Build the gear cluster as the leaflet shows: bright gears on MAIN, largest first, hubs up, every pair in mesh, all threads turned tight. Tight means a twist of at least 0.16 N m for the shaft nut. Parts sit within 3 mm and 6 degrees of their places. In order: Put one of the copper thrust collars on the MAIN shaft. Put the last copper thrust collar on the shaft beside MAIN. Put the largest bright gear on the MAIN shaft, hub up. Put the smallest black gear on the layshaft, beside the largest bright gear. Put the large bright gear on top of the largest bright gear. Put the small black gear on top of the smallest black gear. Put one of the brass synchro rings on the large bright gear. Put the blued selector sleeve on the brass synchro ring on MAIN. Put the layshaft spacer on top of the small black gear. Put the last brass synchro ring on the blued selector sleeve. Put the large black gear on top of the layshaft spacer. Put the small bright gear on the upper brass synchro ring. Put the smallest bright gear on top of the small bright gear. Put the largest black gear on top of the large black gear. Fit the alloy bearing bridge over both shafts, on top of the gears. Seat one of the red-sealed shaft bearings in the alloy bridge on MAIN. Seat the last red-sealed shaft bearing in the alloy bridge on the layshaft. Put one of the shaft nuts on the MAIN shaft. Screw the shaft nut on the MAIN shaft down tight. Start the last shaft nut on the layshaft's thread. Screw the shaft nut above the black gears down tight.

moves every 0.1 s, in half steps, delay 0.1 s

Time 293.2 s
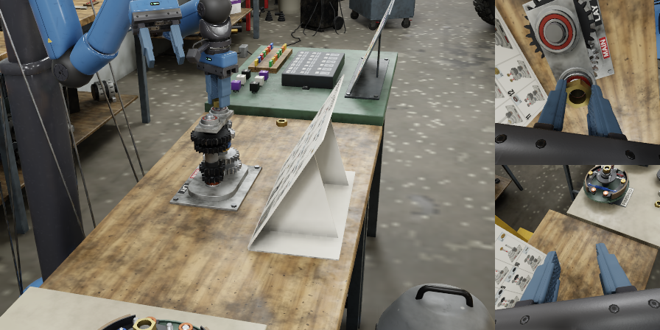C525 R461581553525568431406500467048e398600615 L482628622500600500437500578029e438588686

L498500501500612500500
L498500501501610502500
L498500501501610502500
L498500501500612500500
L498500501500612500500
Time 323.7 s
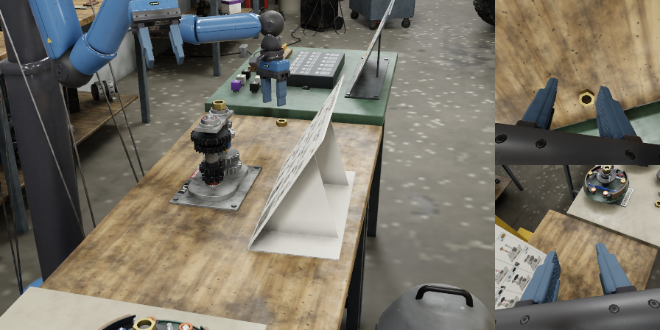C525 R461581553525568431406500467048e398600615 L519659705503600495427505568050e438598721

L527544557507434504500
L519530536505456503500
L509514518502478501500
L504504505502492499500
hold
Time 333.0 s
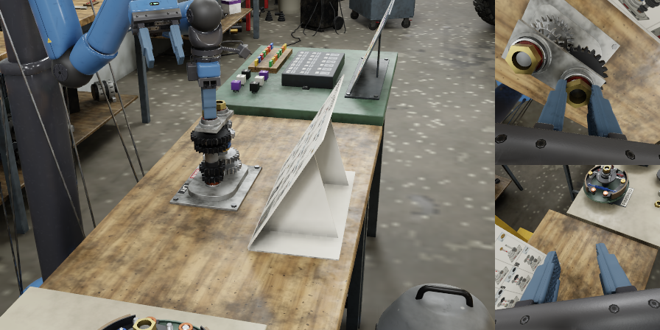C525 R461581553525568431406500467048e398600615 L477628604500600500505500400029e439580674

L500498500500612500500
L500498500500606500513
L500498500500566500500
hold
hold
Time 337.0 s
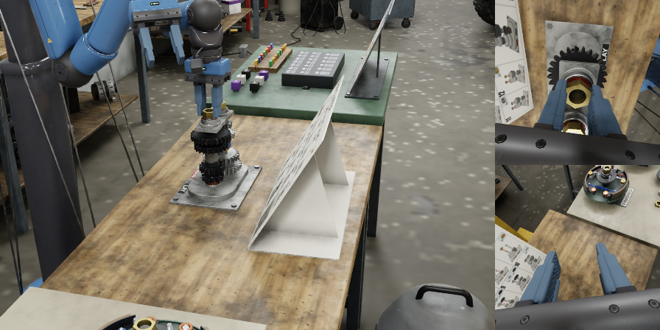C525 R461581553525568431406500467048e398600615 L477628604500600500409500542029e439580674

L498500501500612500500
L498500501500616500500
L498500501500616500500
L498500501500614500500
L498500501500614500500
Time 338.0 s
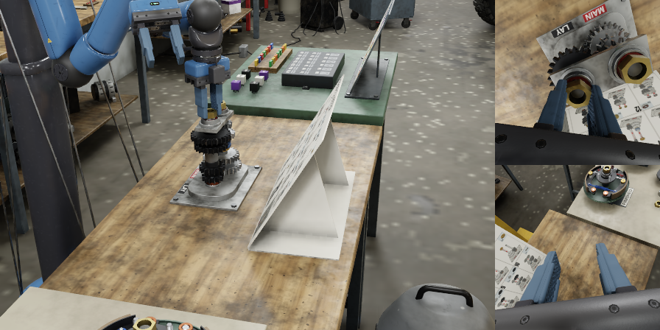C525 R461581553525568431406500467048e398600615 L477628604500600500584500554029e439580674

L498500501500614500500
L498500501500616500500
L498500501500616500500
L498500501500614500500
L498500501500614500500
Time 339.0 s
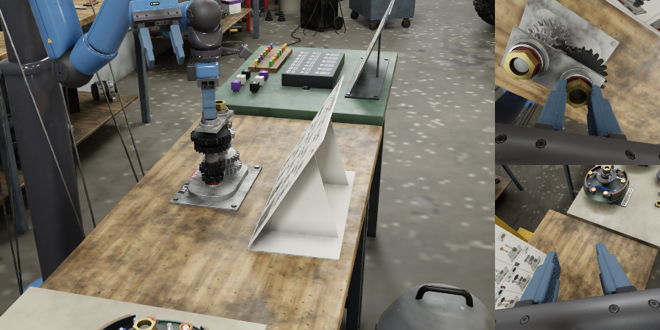C525 R461581553525568431406500467048e398600615 L477628604500600500496500400029e439580674

L498500501500616500500
L498500501500608500513
L498500501500566500500
L498500501500524500500
hold
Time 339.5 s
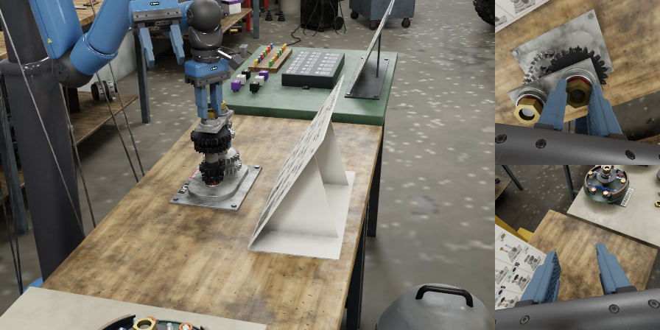C525 R461581553525568431406500467048e398600615 L477628604500600500423500436029e439580674

hold
L500498500500498500500
hold
hold
hold
L500500500500452500500
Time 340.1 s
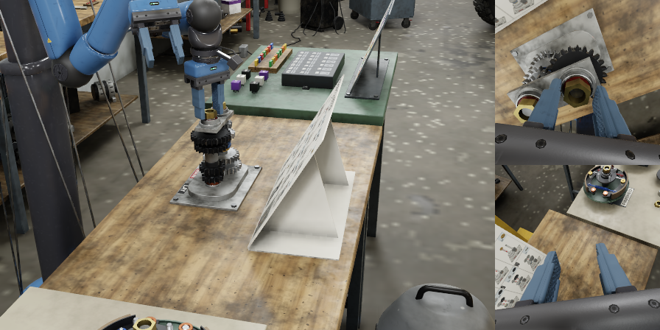C525 R461581553525568431406500467048e398600615 L477628604500600500423500437042e439580674

L500500500500404500500
L500498500500386500500
L500498500500384500500
L500500500500386500500
L501500502500386500500
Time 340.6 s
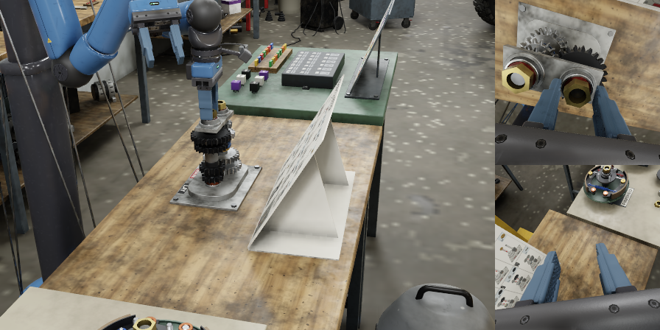C525 R461581553525568431406500467048e398600615 L477628604500600500491500400042e439580674

L501498502500384500500
L500498500500384500500
L498500501500386500500
L498500501500386500500
L500500500500386500500
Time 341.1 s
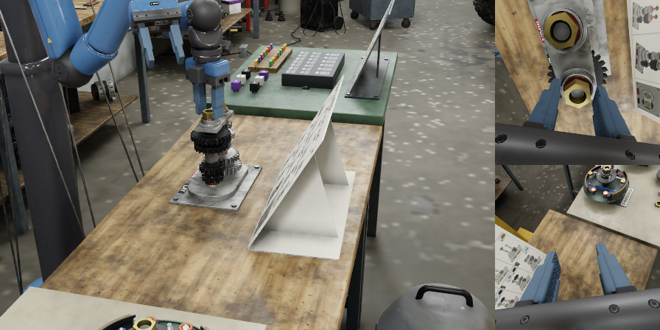C525 R461581553525568431406500467048e398600615 L477628604500600500584500446042e439580674

L500500500500386500500
L500500500500384500500
L500500500500384500500
L500498500500384500500
L500498500500386500500
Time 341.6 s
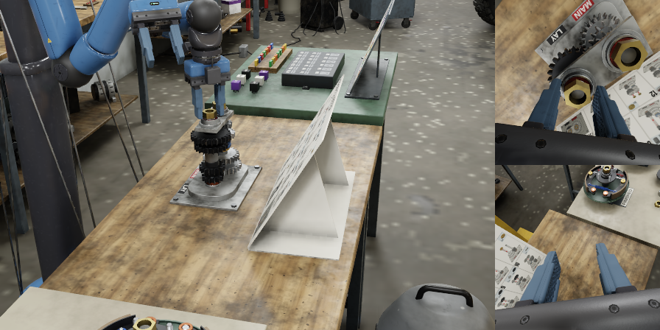C525 R461581553525568431406500467048e398600615 L477628604500600500587500550042e439580674

L500498500500386500500
L500500500500384500500
L500500500500384500500
L498500501498386501500
L498498501498386501500
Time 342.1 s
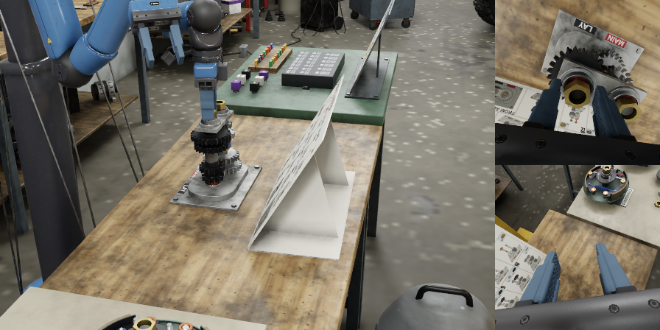C525 R461581553525568431406500467048e398600615 L477628604500600501495499600042e439580674

L501500502500386500500
L500500500500384500500
L500500500500392500460
L500498500500434500460
L500500500500478500460
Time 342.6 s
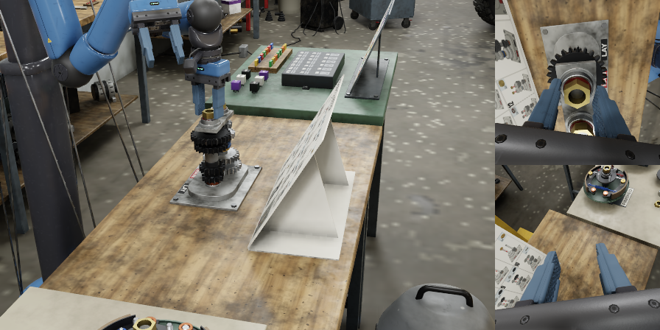C525 R461581553525568431406500467048e398600615 L477628604500600500410500544042e439580674

hold
L498500501500500500470
hold
L498500501500508500500
L498500501500548500500
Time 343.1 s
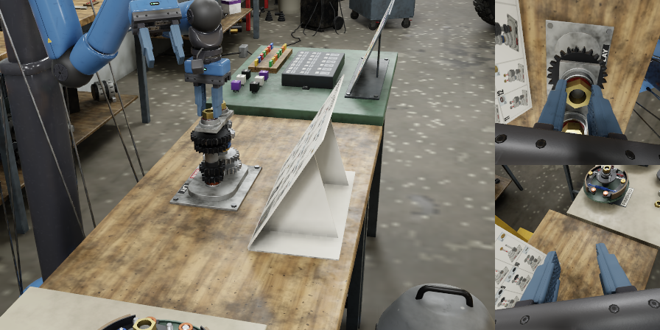C525 R461581553525568431406500467048e398600615 L477628604500600500406500535029e439580674

L498500501500592500500
L498500501500612500500
L498500501500614500500
L498500501500614500500
L498500501500616500500
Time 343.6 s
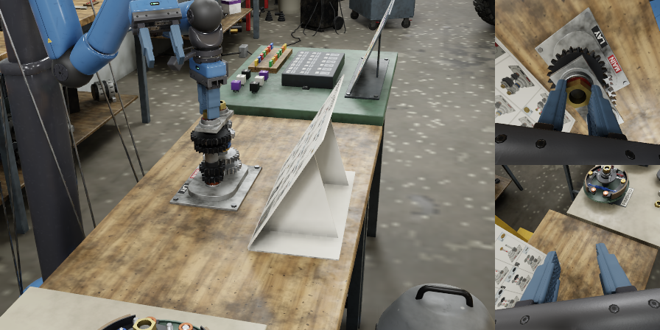C525 R461581553525568431406500467048e398600615 L477628604500600500459500591029e439580674

L498500501500616500500
L498500501500614500500
L498500501500614500500
L498500501500616500500
L498500501500616500500
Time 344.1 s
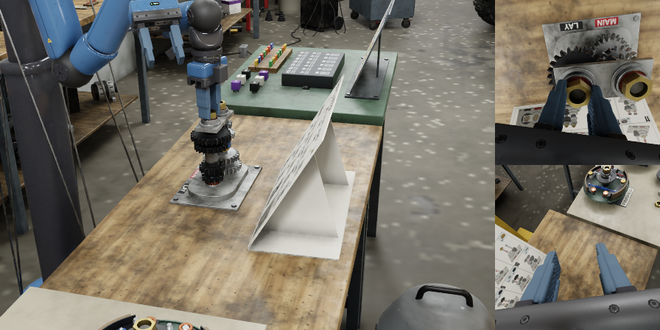C525 R461581553525568431406500467048e398600615 L477628604500600500562500578029e439580674

L498500501500614500500
L498500501500614500500
L498500501500616500500
L498500501500616500500
L498500501500616500500
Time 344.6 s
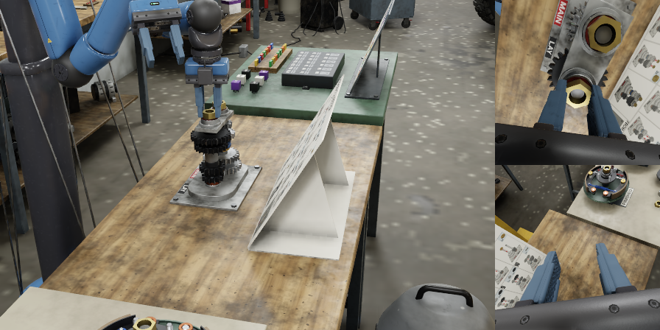C525 R461581553525568431406500467048e398600615 L477628604500600500598500481029e439580674

L498500501500616500500
L498500501500614500500
L498500501500614500500
L498500501500616500500
L498500501500616500500
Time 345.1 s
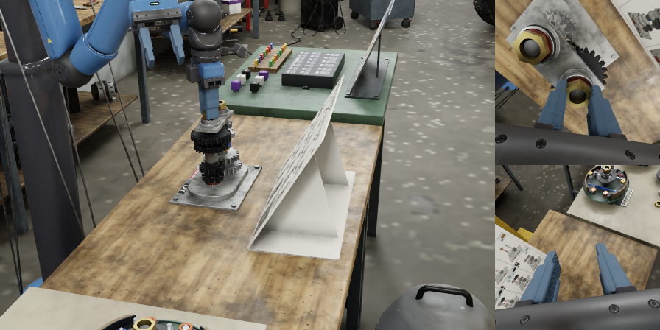C525 R461581553525568431406500467048e398600615 L477628604500600500529500404029e439580674

L498500501500614500500
L498500501500614500500
L498500501500608500513
L498500501500568500500
hold
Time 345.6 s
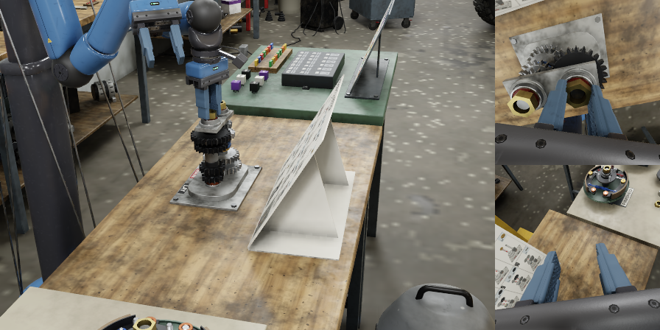C525 R461581553525568431406500467048e398600615 L477629604500600500430500429029e439580674

hold
L498500501500500500500
L500498500
L502498499500492500500
L502498499500452500500
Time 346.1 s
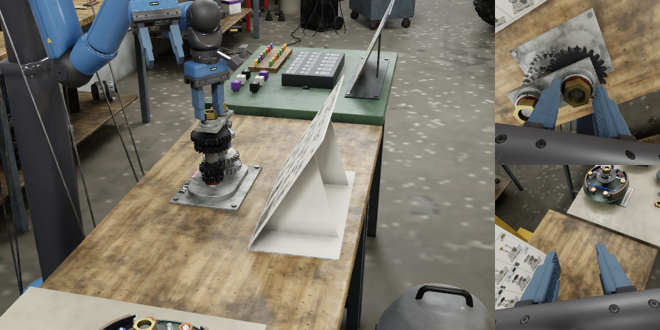C525 R461581553525568431406500467048e398600615 L477629604500600500423500437042e439580674

L501500502500408500500
L501500502500388500500
L500500500500386500500
L500498500500386500500
L498498501500386500500
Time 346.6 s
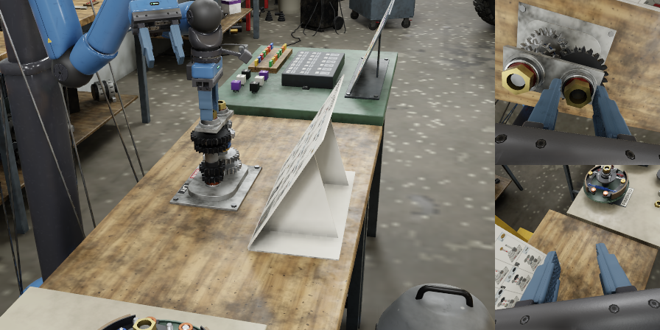C525 R461581553525568431406500467048e398600615 L477629604500600500491500400042e439580674

L500500500500384500500
L500500500500384500500
L500500500500386500500
L500500500500386500500
L500498500500384500500
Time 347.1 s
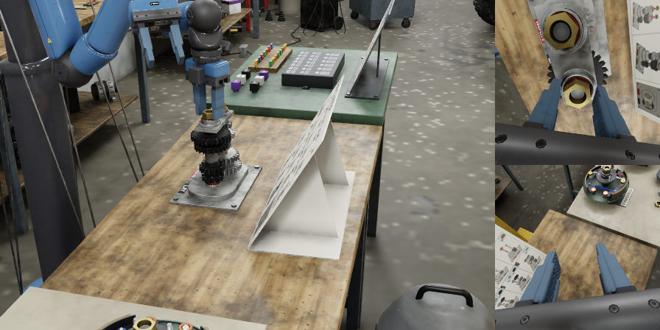C525 R461581553525568431406500467048e398600615 L477629604500600500584500446042e439580674

L498498501500384500500
L498500501500386500500
L500500500500386500500
L500498500500384500500
L500498500500384500500
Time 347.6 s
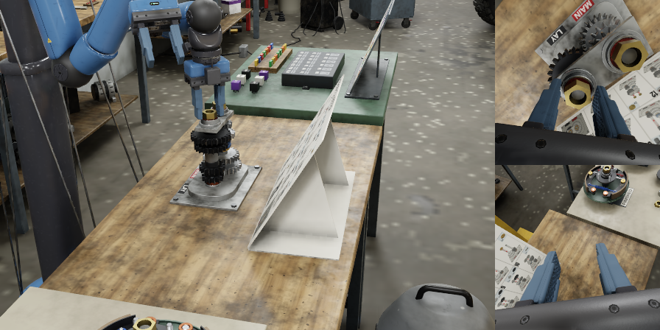C525 R461581553525568431406500467048e398600615 L477629604500600500587500550042e439580674

L500500500500386500500
L500500500500386500500
L500500500500386500500
L500500500500386500500
L500498500500384500500
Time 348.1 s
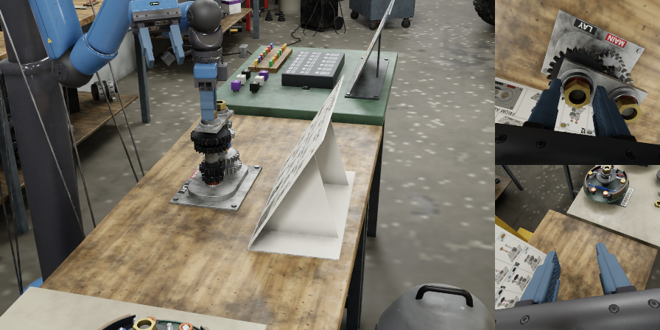C525 R461581553525568431406500467048e398600615 L477629604500600501496499600042e439580674

L500498500500384500500
L500500500499386498500
L498500501499394498460
L498500501500432500460
L500500500500476500460
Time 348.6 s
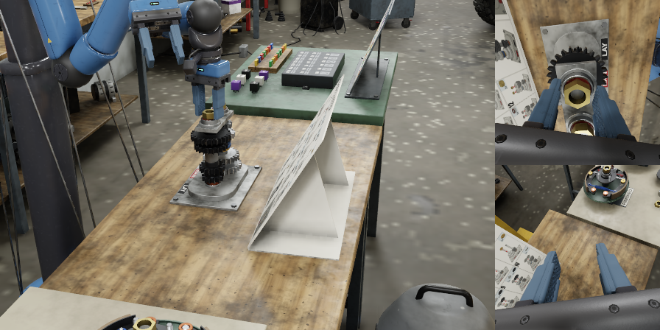C525 R461581553525568431406500467048e398600615 L477629604500600500411500545042e439580674

hold
L499498502500500500470
hold
hold
hold
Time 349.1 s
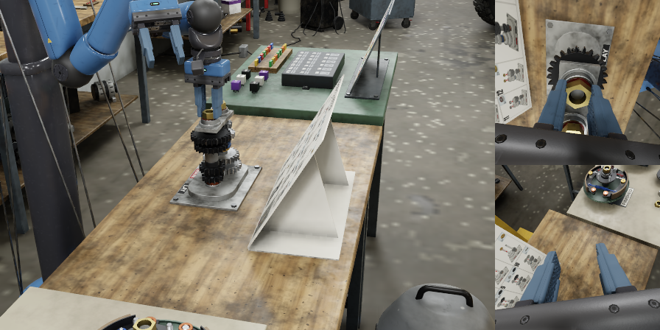C525 R461581552525568431406500467048e398600615 L477629604500600500406500535029e439580674

L498498501500550500500
L498498501500598500500
L498498501500614500500
L499498502500614500500
L499498502500616500500
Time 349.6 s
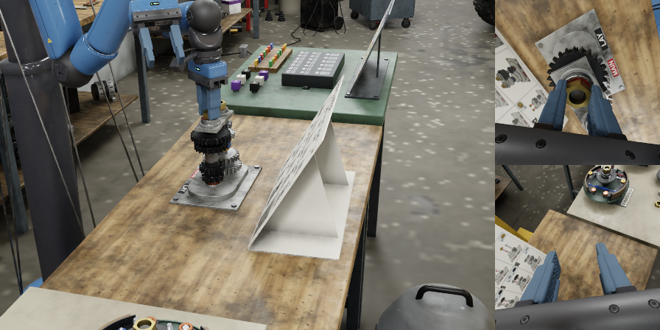C525 R461581553525568431406500467048e398600615 L477629604500600500450500586029e439580674

L499498502501614502500
L498498501501614502500
L500498500500610500500
L500498500500584500500
L500498500500554500500
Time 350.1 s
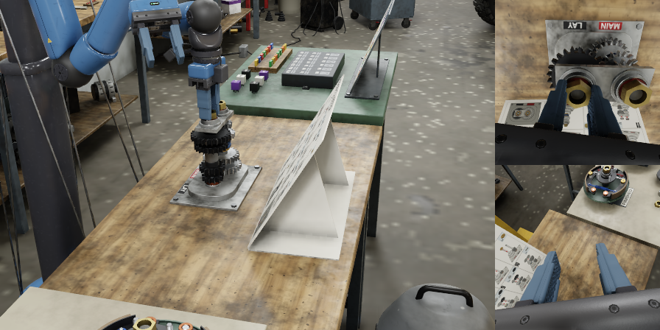C525 R461581553525568431406500467048e398600615 L477629604500600500549500587029e439580674

L498498501500540500500
L498498501500538500500
L498498501500538500500
L498498501500544500500
L500498500500570500500
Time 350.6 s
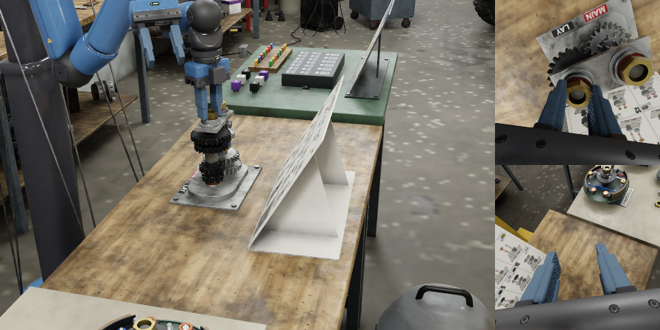C525 R461581553525568431406500467048e398600615 L477629604500600500579500561029e439580674

L500498500500598500500
L500498500500612500500
L498498501500614500500
L498498501500614500500
L498498501500610500500
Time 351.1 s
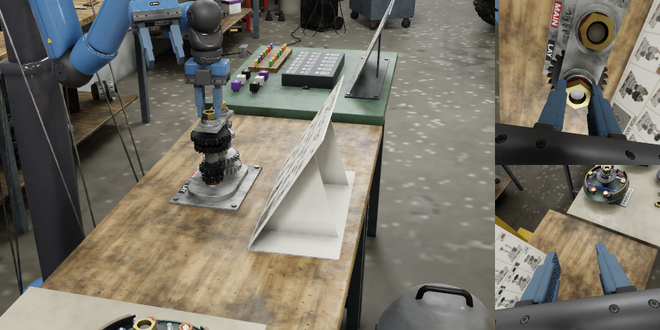C525 R461581553525568431406500467048e398600615 L477629604500600500596500471029e439580674

L498498501500584500500
L498498501500554500500
L498498501500542500500
L498498501500538500500
L498498501500538500500
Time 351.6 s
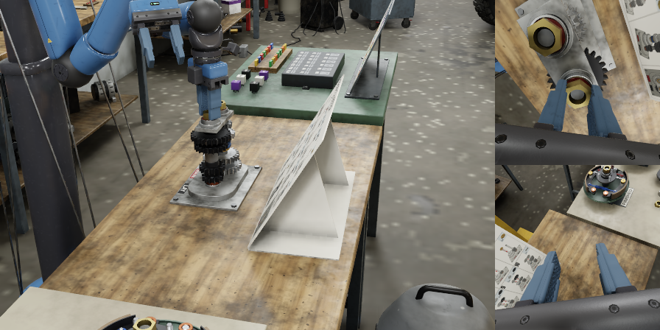C525 R461581553525568431406500467048e398600615 L477629604500600500559500419029e439580674

L498498501500538500500
L498498501500538500500
L498498501500538500500
L498498501500538500500
L498498501500538500500
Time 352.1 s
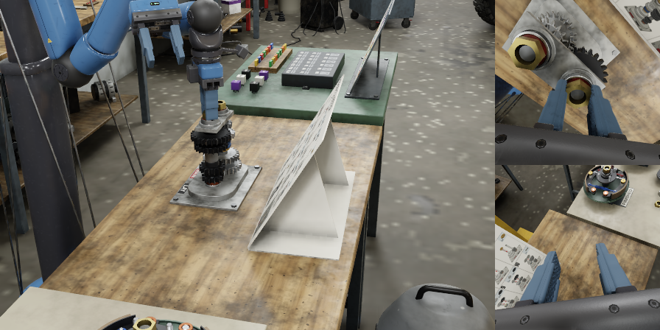C525 R461581553525568431406500467048e398600615 L477629604500600500526500404029e439580674

L498498501500538500500
L498498501500542500500
L498498501500568500500
L498498501500598500500
L498498501500612500500
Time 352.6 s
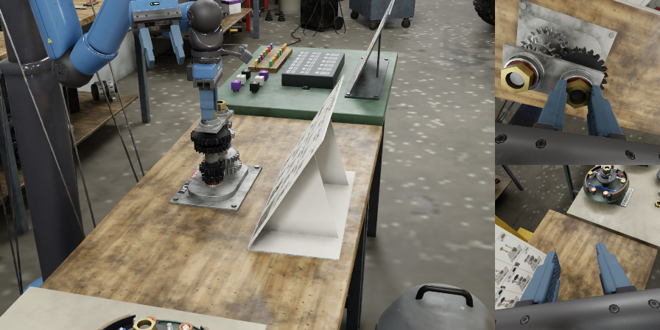C525 R461581553525568431406500467048e398600615 L477629604500600500474500403029e439580674

L498498501500608500513
L498498501500568500500
hold
hold
L501500502500492500500
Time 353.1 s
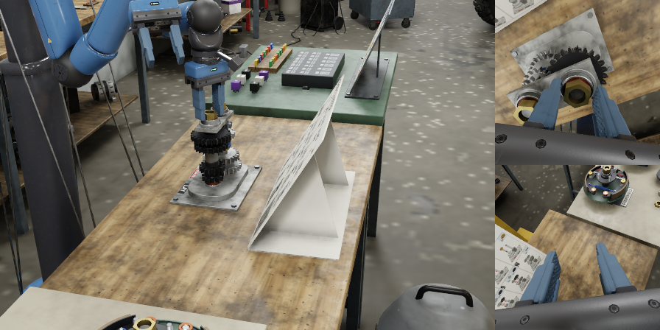C525 R461581553525568431406500467048e398600615 L477629604500600500423500436042e439580674

L501500502500452500500
L500500500500408500500
L500500500500388500500
L500500500500386500500
L500500500500386500500
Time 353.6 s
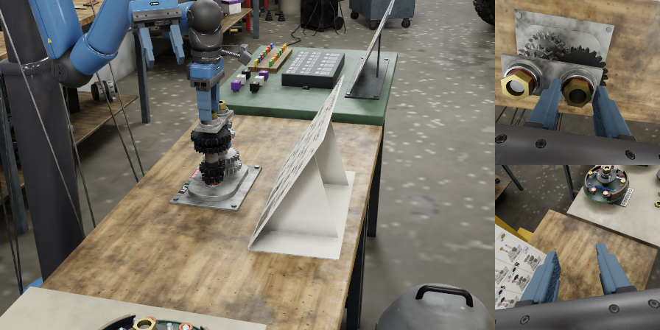C525 R461581553525568431406500467048e398600615 L477629604500600500480500402042e439580674

L500498500500384500500
L500498500500384500500
L500500500500390500500
L498500501500418500500
L498500501502446499500
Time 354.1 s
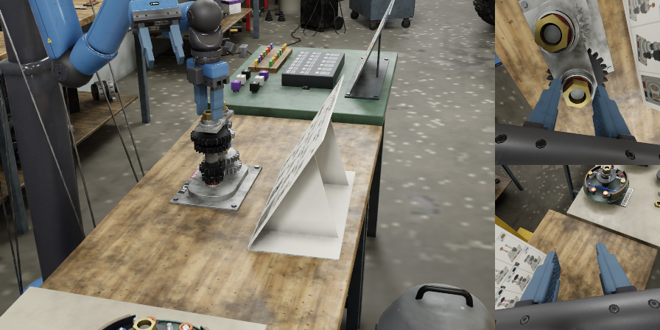C525 R461581553525568431406500467048e398600615 L477629604500600500575500434042e439580674

L500500500502460499500
L500498500500462500500
L501498502500462500500
L501500502500458500500
L500500500500432500500
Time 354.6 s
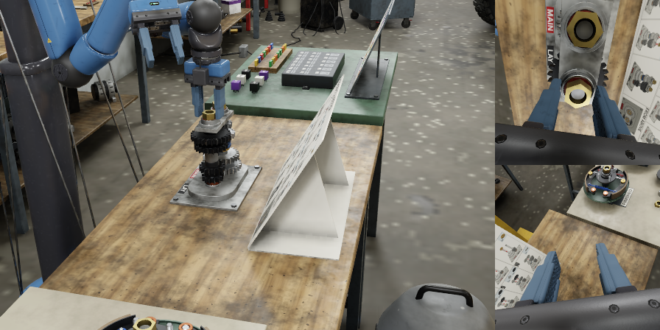C525 R461581553525568431406500467048e398600615 L477629604500600500596500472042e439580674

L500500500500402500500
L500498500500388500500
L500498500500384500500
L500500500500384500500
L498500501500386500500
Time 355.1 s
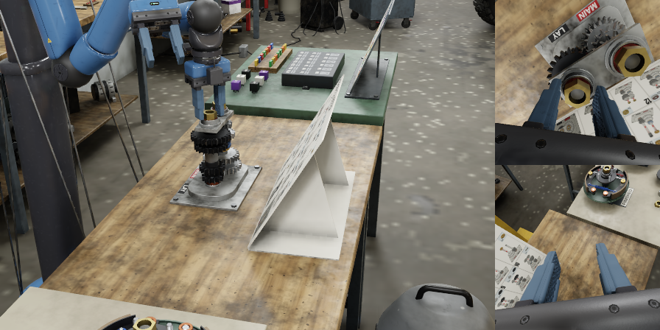C525 R461581553525568431406500467048e398600615 L477629604500600500581500559042e439580674

L498500501500386500500
L500500500500384500500
L500498500500384500500
L500498500500386500500
L500500500500386500500
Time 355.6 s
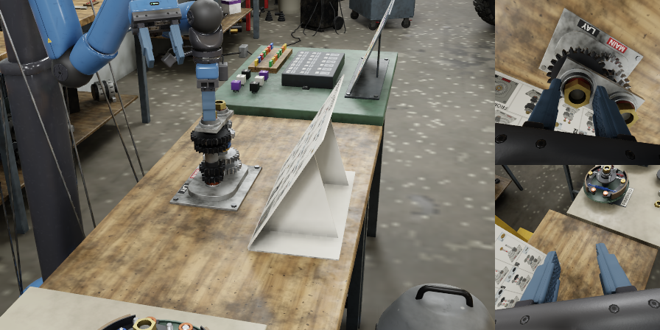C525 R461581553525568431406500467048e398600615 L477629604499600500485500599042e439580674

L500500500499384498500
L498500501500384500500
L498500501500394500460
L501498502500434500460
L500498500500476500460
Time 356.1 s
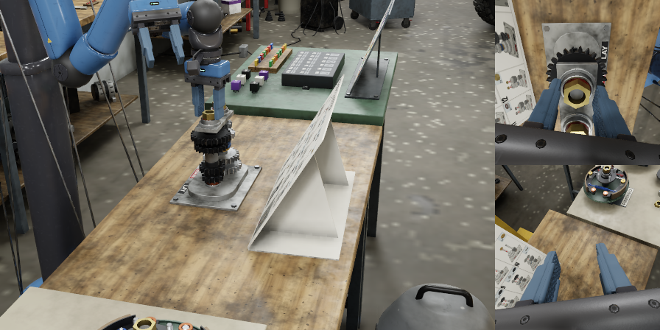C525 R461581553525568431406500467048e398600615 L477629604500600500408500539042e439580674

hold
L500500500500500500468
hold
hold
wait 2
L498500501500546500500
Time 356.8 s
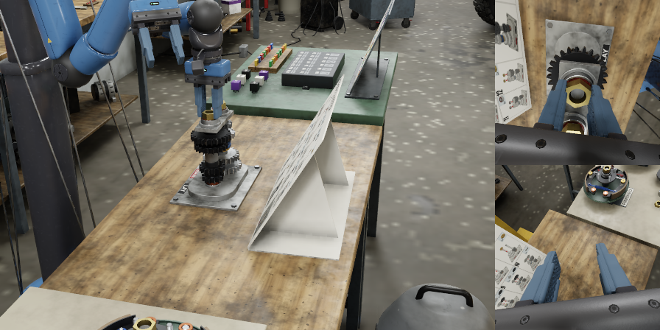C525 R461581553525568431406500467048e398600615 L477629604500600500406500535029e439580674

L498500501500592500500
L498500501500608500500
L498500501500608500500
L498500501500608500500
L498500501500608500500
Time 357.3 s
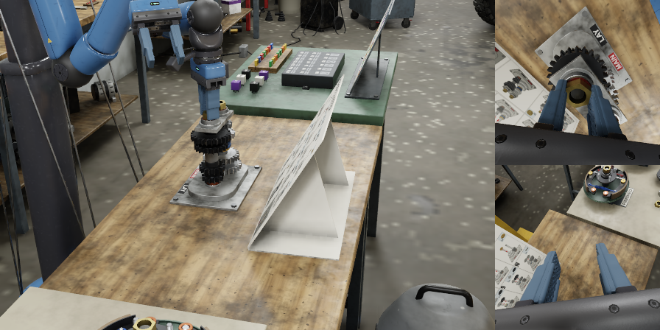C525 R461581553525568431406500467048e398600615 L477629604500600500464500593029e439580674

L498500501500608500500
L498500501500608500500
L498500501500610500500
L498500501500610500500
L498500501500608500500
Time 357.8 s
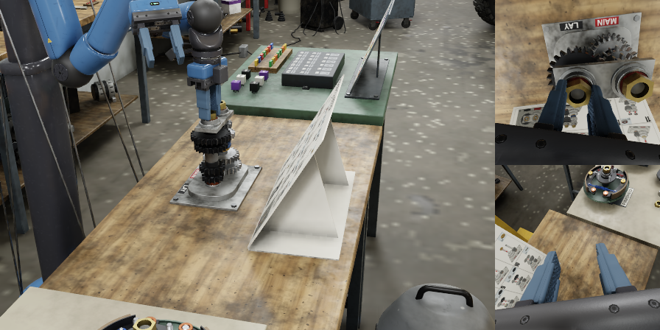C525 R461581553525568431406500467048e398600615 L477629604500600500562500579029e439580674

L498500501500608500500
L498500501500608500500
L499500502500608500500
L499500502500610500500
L499500502500606500500
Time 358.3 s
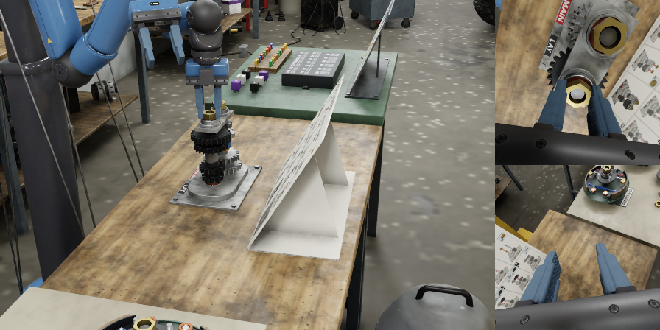C525 R461581553525568431406500467048e398600615 L477629604500600500599500488029e439580674

L498500501500594500500
L498500501500582500500
L498500501500576500500
L499500502500572500500
L500500500500500500500
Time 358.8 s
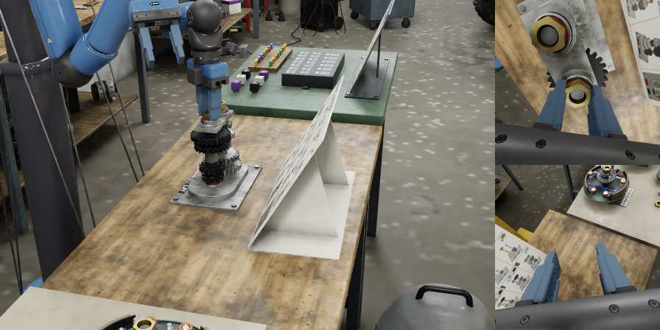C525 R461581553525568431406500467048e398600615 L477629604500600500561500421031e439580674

hold
hold
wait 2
L500498500500504500514
hold
hold
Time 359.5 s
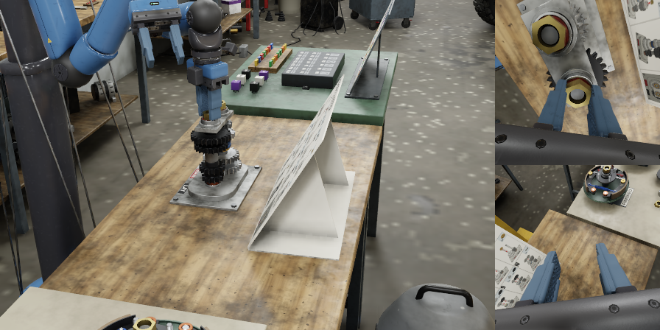C525 R461581553525568431406500467048e398600615 L477629604500600500567500426030e439580674

hold
hold
L498488501
L500468500
L514462513509512487500
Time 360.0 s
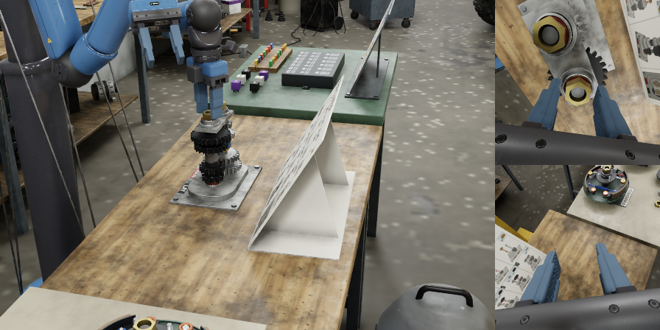C525 R461581553525568431406500467048e398600615 L477627604500600500566500424044e439580674

L535468536520528469500
L552476566526538461500
L564480594524540460500
L563488617519534463500
L549494628513526471500
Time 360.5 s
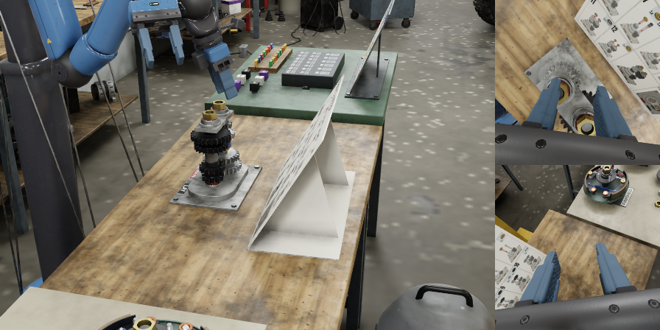C525 R461581552525568431406500467048e398600615 L489619620531594513541499409044e436585679

L533500632510516476500
L517506632509508479500
L502510632508502483500
L492512633506494486500
L484512633505488488500
